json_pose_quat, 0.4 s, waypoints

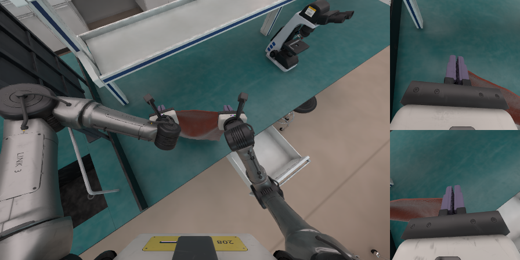R 490 -133 1213, 86 3 -51, 3 -100 1, 3. L 489 137 1214, 81 29 -52, 34 -94 0, 3. Base. Head 0 69. Camera 216 0 1691, 36 0 -93, 0 -100 0
{"right": {"position": [0.490, -0.133, 1.213], "rotation": [0.006, -0.870, -0.016, -0.493], "gripper": 0.003}, "left": {"position": [0.489, 0.137, 1.214], "rotation": [0.084, -0.858, -0.151, -0.484], "gripper": 0.003}, "base": [0.000, 0.000, 0.000], "head": [0.000, 1.199]}

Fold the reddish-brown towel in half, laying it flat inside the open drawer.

{"right": {"position": [0.491, -0.133, 1.214], "rotation": [0.006, -0.869, -0.015, -0.494], "gripper": 0.000}, "left": {"position": [0.489, 0.136, 1.215], "rotation": [0.086, -0.858, -0.149, -0.484], "gripper": 0.006}, "head": [-0.007, 1.198]}
